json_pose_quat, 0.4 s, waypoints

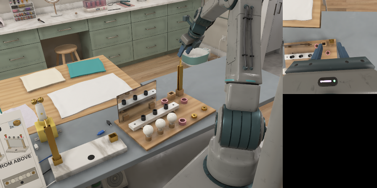R 547 -412 272, 49 -7 -87, -15 -99 -1, 46. Camera -158 560 759, 62 -59 -51, -71 -70 -5
{"arm": {"position": [0.547, -0.412, 0.272], "rotation": [0.016, 0.964, -0.072, 0.255], "gripper": 0.046}}

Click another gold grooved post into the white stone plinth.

{"arm": {"position": [0.552, -0.414, 0.227], "rotation": [0.020, 0.963, -0.071, 0.258]}}
